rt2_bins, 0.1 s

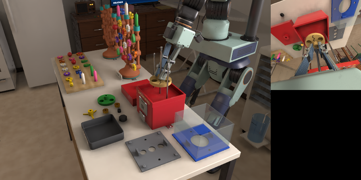R 538 178 199, 42 -7 -90, 16 99 0, 21. Base. Camera 1033 771 578, -46 -73 -51, -84 55 -3

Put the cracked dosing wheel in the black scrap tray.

0 128 128 143 128 128 128 236 128 128 128
